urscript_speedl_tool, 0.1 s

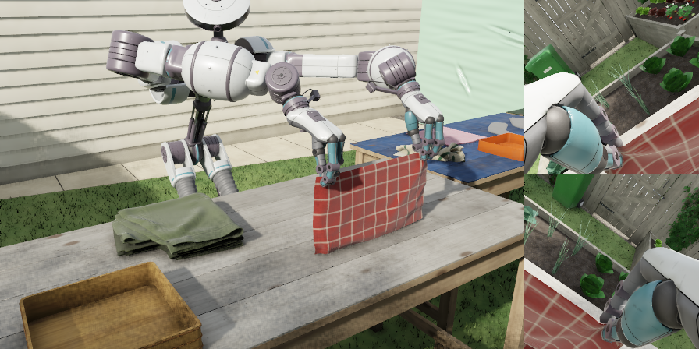R 147 373 1040, 7 99 -12, 57 -14 -81, 0, tips 19 49 154, 30 64 155, 6 64 156. L 430 372 1211, 7 99 -11, -47 13 87, 0, tips 20 -47 155, 29 -65 155, 7 -62 155. Base. Camera 1383, -1 33 94, 100 2 0

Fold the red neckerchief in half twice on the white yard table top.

speedl(in_tool([0.000, 0.000, 0.000, 0.00, 0.00, 0.00]), a=5) # right
rq_move(255) # right
set_thumb([0.000, 0.000, 0.000]) # right
set_index([0.000, 0.000, 0.000]) # right
set_middle([0.000, 0.000, 0.000]) # right
speedl(in_tool([0.000, 0.000, 0.000, 0.00, 0.00, 0.00]), a=5) # left
rq_move(255) # left
set_thumb([0.000, 0.000, 0.000]) # left
set_index([0.000, 0.000, 0.000]) # left
set_middle([0.000, 0.000, 0.000]) # left
set_base([0.000, 0.000, 0.00])
